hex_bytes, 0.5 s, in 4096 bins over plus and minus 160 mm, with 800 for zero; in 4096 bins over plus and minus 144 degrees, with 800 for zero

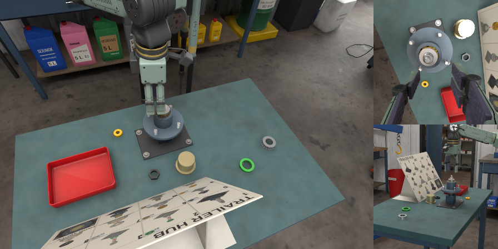R -52 431 385, 0 100 -1, 12 -1 -99, 51. Base. Camera 642, 6 81 58, 100 -7 0

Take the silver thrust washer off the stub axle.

8B07749BF800800800928800800800
